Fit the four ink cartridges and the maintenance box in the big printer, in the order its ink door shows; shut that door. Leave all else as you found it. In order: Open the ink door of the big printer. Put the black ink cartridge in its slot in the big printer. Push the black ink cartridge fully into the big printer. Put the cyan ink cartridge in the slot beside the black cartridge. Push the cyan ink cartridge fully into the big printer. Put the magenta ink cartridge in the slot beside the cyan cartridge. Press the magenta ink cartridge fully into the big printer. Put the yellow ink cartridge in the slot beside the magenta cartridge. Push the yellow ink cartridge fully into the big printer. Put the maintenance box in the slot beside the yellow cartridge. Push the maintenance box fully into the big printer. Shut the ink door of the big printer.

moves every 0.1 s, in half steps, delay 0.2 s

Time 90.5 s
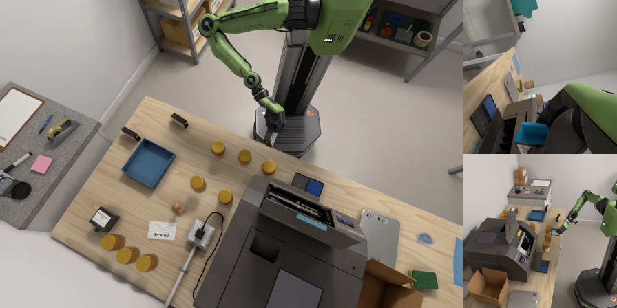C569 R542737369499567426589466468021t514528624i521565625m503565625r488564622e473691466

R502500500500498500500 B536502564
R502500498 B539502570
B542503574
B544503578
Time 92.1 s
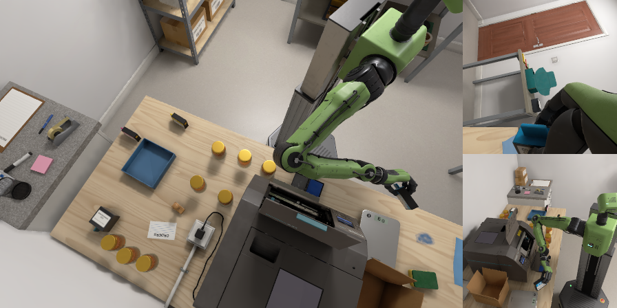C569 R663737304553568449584466543021t514528624i521564625m504564625r487564622e547690319

R498498502500502498500 B500501506
B490501505
B478501509
B466500516
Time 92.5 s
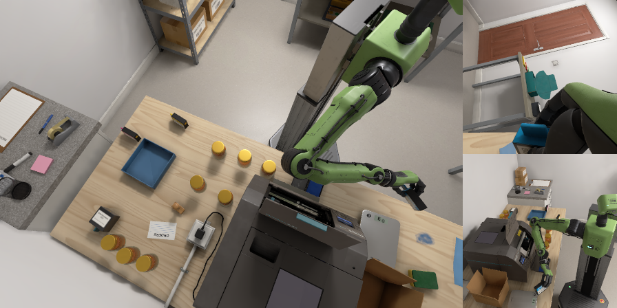C569 R666737304554568450583466543021t514528624i522564625m505564625r487564622e549691318

B456500522
B447499524
B441499525
B437498527
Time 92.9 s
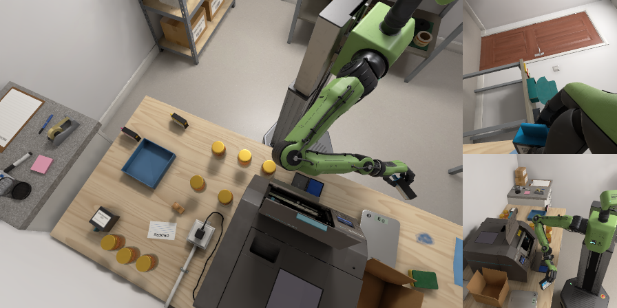C569 R658737316556567451582466546021t514528624i522564625m505564625r487564622e543691324

B434498526
B435498525
B438498523
B444498522
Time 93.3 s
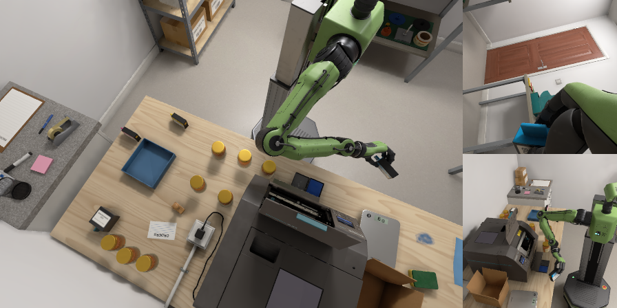C569 R644737337559567455578466552021t514528624i522564625m505564625r487564622e529691336

Rt502530488r501493497 B450498518
R502502498 B460499514
B471499509
Ri499484494r501495498 B483499506
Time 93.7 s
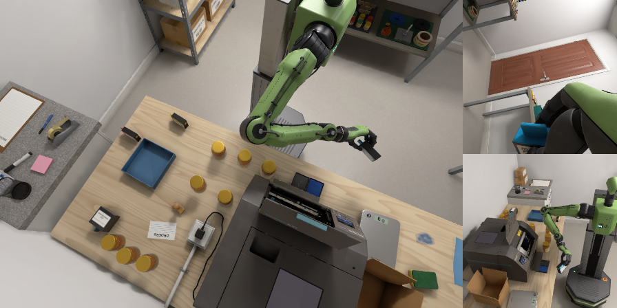C569 R630737355562567459575466557021t515528624i522564625m505564625r487563621e514691348

R505502497
hold
hold
hold
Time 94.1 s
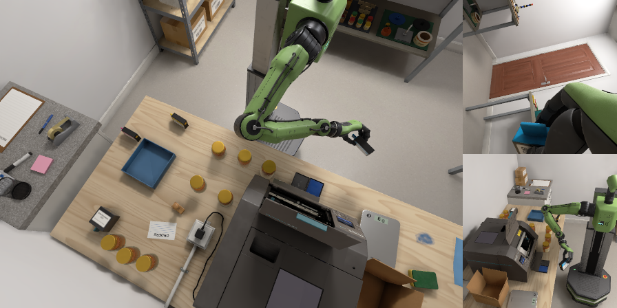C569 R628737358562567460574466558021t516528624i521564625m505564625r488564621e511691350

hold
hold
hold
B500500500
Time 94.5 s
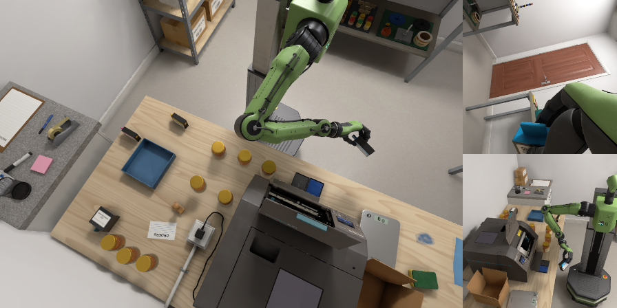C569 R628737358562567460574466558021t516528624i521564625m505564625r488564621e511691350

R500506500e500506500
R500520502e500520500
R500532500e500532500
R502532500e500532498
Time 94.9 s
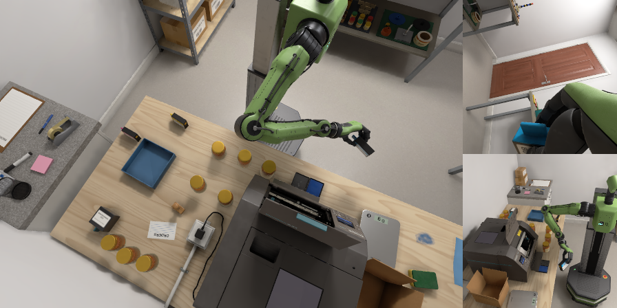C569 R628738358562567460574466558021t516528624i521564625m505564625r488564621e511691350

R502520500e500522498
hold
hold
hold
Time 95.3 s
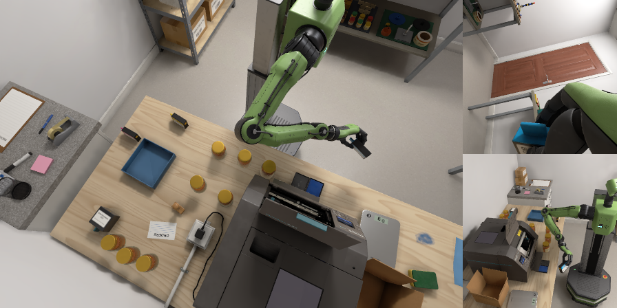C569 R628744357562567460574466558021t516528624i521564625m505564625r488564621e511698350

hold
R495514475499514504500
R488526447496530507500
R478538426498540512500
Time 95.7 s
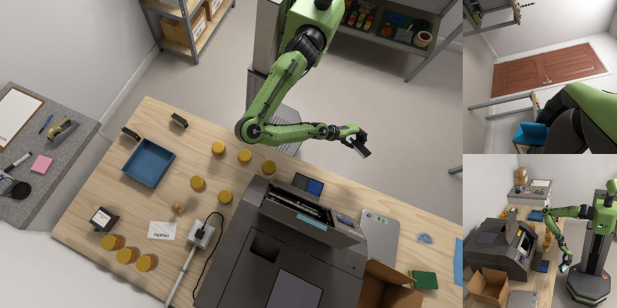C569 R627745355560568458577467555021t516528624i521564625m505564625r488564621e511699350

R469544418497546514500
R461550421499548516500
R451552427499548516500
R444554434500548518500
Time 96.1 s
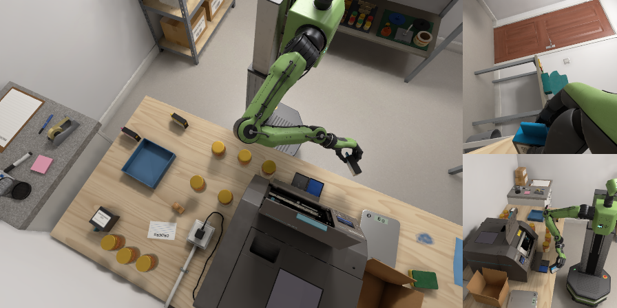C569 R620754338536572441593476527021t516528624i521564625m505564625r488564621e509706355

R438554441502548519500
R432554450504548519500
R430554462504546519500
R432550470504540519500
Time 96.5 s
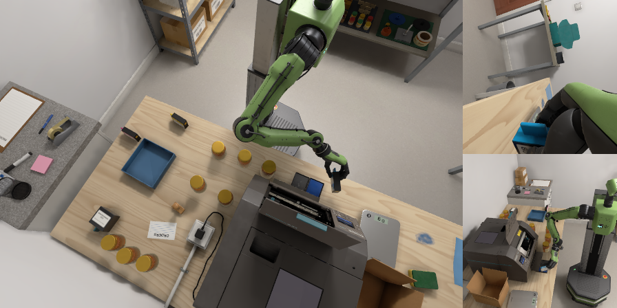C569 R608765326507576435599487496021t516528624i521564625m505564625r488564621e508713359

R440544476505534517500
R454534475504524513500
R468522475500514508500
R485510483
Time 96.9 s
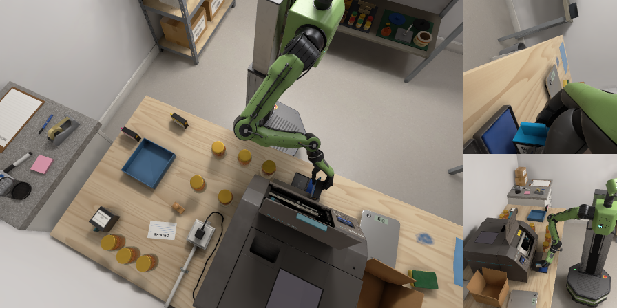C569 R593776320479578440595501468021t516528624i521564625m505564625r488564621e508721365

hold
R500498500500500500500
hold
hold
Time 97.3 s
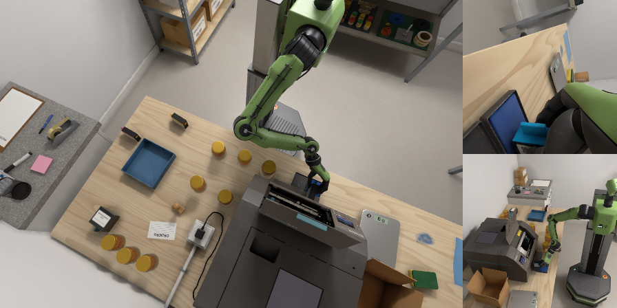C569 R589778317475577441594504465021t516528624i521564625m505564625r488564621e508721365

R494502478498504498500
R484506458498506498500
R480506455
R483502464498500500500
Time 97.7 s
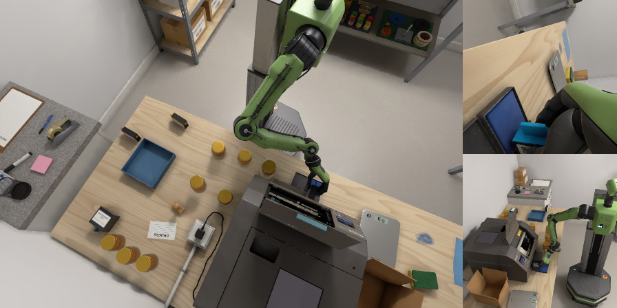C569 R588778314474577442593502463021t516528624i521564625m505564625r488564621e508720364

R487500473498500502500
R492500478
R493500482498500500500
R493500482
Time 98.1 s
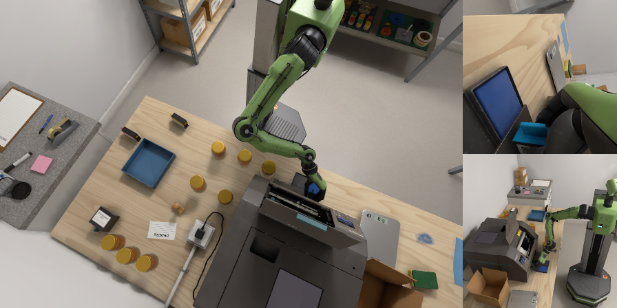C569 R584779306474576441593502462021t516528624i521564625m505564625r488564621e508714360

R491500482498500502500
R493498484
R496498491
hold
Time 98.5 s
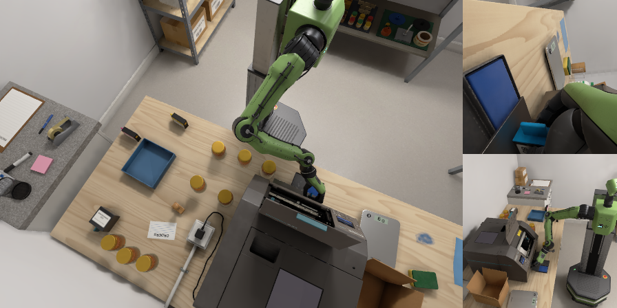C569 R583779302474575440593502462021t516528624i521564625m505564625r488564621e508712359

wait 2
R502500500t500515496i499491498m500496499r500498499
Rt500499500i500499500m500499500r500499500
Rt500499500i500502500m500501500r500501500
Rt500498500i500503500m500503500r500503500
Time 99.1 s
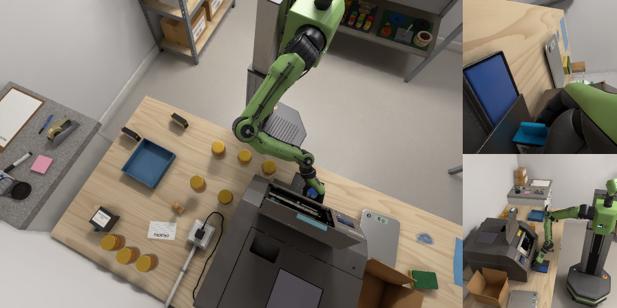C569 R582779301474575440593502462021t516528624i521565625m505565626r488564621e508711358

Rt500498500i500504500m500504500r500505500
Rt499493500i500507500m500508500r500508500
Rt499490500i500509500m500510500r500511500
Rt499492500
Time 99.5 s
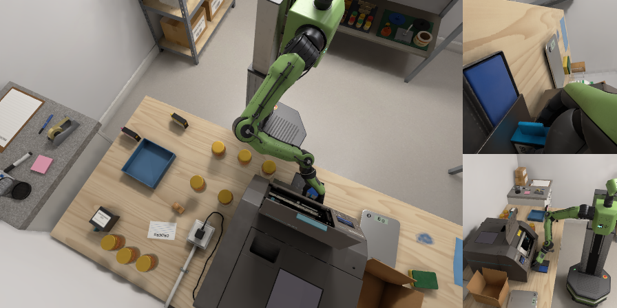C569 R583779301474575440593502462027t516525625i521568626m505567626r488567621e508711358

Rt500496500
hold
hold
hold
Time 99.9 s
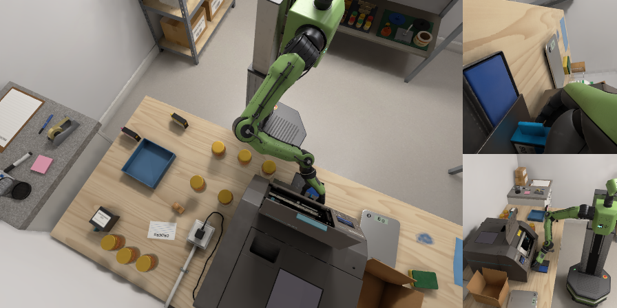C569 R583779301474575440593502462046t515516625i521577626m505577626r488578621e508711358

R506500513
R519500540502500500500
R521504557504500501500
R513512560505500503500
R502518553507500505500
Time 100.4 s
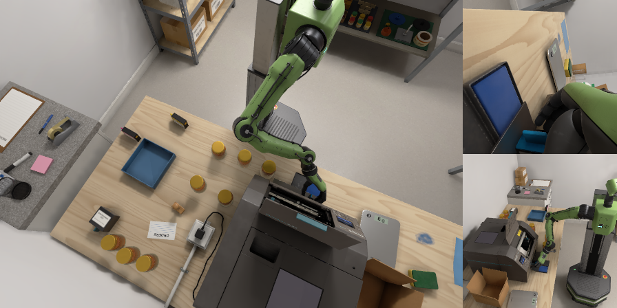C569 R585780307474576441593503462046t515516625i521577626m505577626r488578621e508714360

R493516544507500507500
R486510532
R483504523503500505500
R485500513
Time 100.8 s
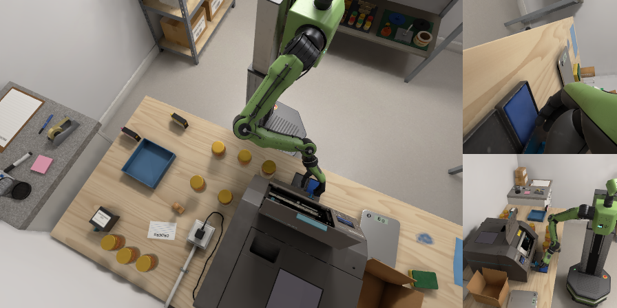C569 R584783318470577444592508462046t515516625i521577626m505577626r488578621e507721367

R487500502
R488500489500500500500
R487502481
R485502471498500500500
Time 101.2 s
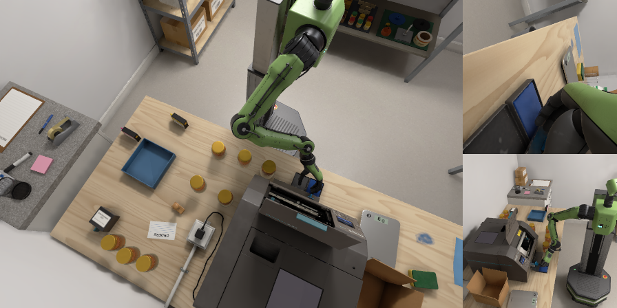C569 R582783319469577445592510463046t515516625i521577626m505577626r488578621e506718366

R480500457
R479500453498502500500
R482500458
R484500466
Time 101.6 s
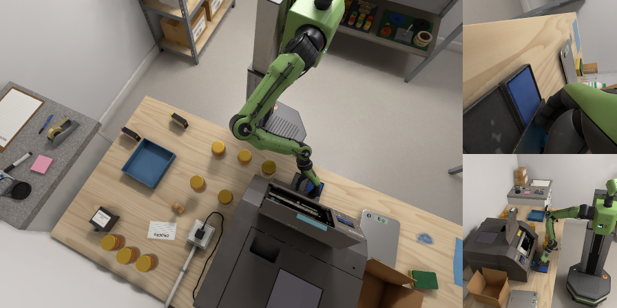C569 R578783312469577444592509462046t515516625i521577626m505577626r488578621e505711361

R489498473498500500500
R492498478
R490500480
R493500486
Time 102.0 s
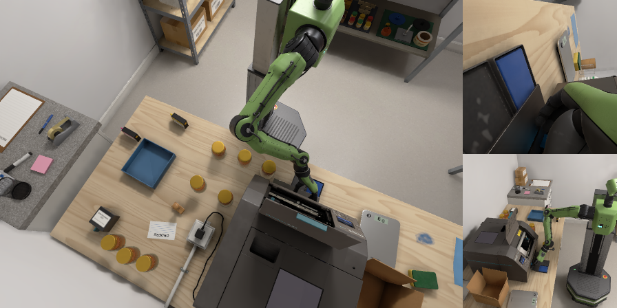C569 R575783304469576443592509462046t515516625i521577626m505577626r488578621e507704356

R494500491r499501501
hold
Rr498502501
Rr498503501
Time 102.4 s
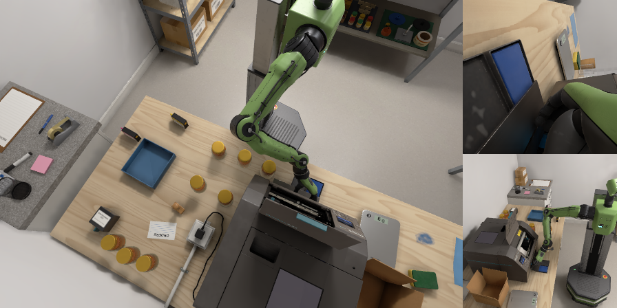C569 R575783303470577443592508463046t515516625i521577626m505577626r490576621e507702355

R500498508t500493500i500508500m499508500r497512501
R514490533500502502500t500486500i500514500m499514500r496519501
R526472556500502500500r497518500
R530446565498504500500r500507499
R534436556500508492500r501499500
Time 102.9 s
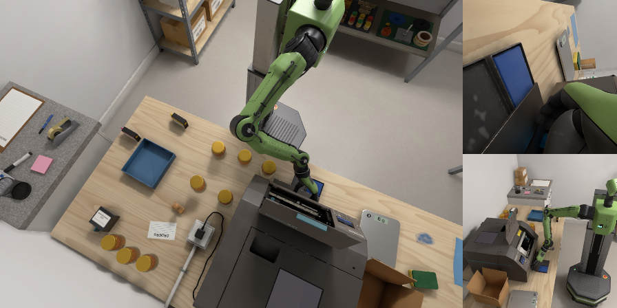C569 R576781307469576443592509462065t515507625i521587626m504587626r486590622e507703355

R540442534502516478500
R542454514507522467500r501498500
R543466498510524459500
R543472490512524458500
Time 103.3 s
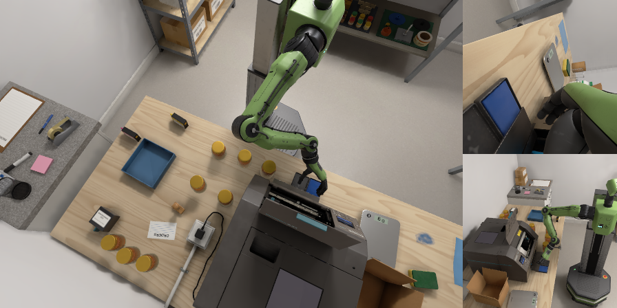C569 R584770317471579445590502456074t515502625i521591626m504591626r487593622e509696351

R543474488512524458500
R545472489512522458500
R545470489513522456500
R543468488515522456500
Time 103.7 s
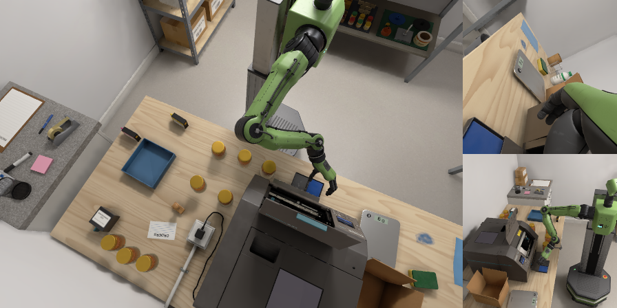C569 R595763316491590457575478438074t515502625i521591626m504591626r488592622e512694349

R543466488515522456500
R543462488515520456500
R541460488515520456500
R539460487517518456500
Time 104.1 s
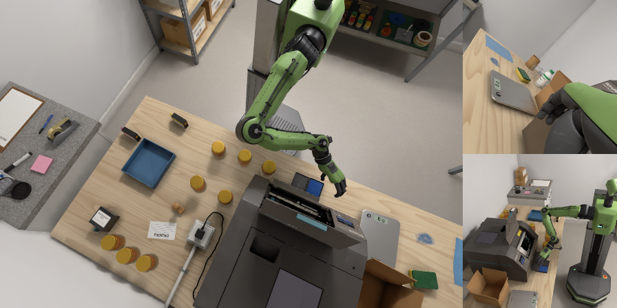C569 R605756314516593467554464424074t515502625i521591626m504591626r488592622e513697349

R539460489517518456500
R535460489516516458500
R530462492513514464500
R526466493512510470500
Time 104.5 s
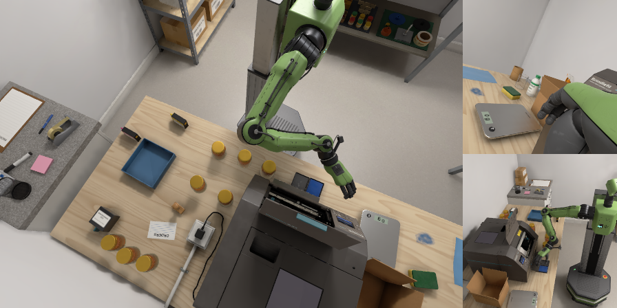C569 R614747312541587474530460413074t515502625i521591626m504591626r488592622e514699349

R520474494511508476500
R513482494505506485500
R506492499502502492500
R502498500500500498500
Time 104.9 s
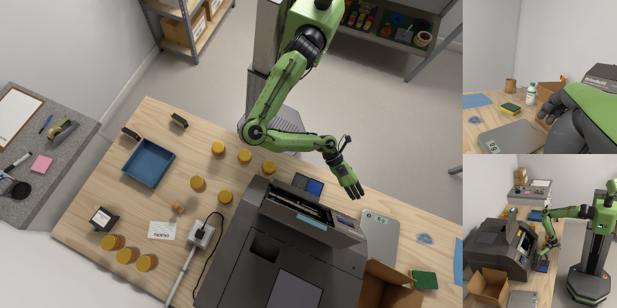C569 R619741310556580478517463409074t515502625i521591626m504591626r488592622e515699348

hold
hold
B499500500
B495500501
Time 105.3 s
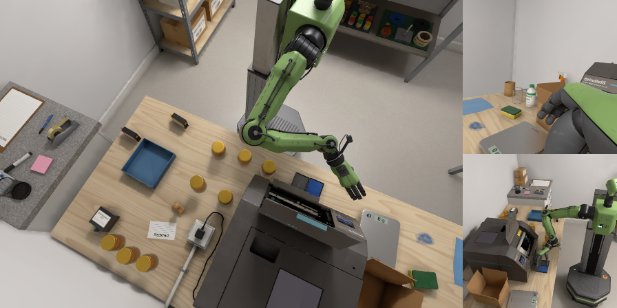C569 R620740310558578478514464408074t515502625i521591626m504591626r488592622e515701349

B490500502
B485500503
B480500503
B475500504
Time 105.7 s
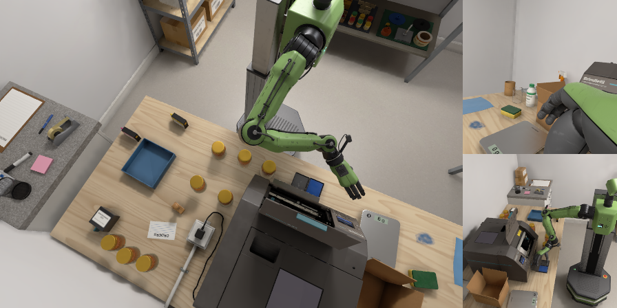C569 R619740311558578478515464408074t515502625i521591626m504591626r488592622e513701350

B470500505
B465500506
B460500506
B456500507
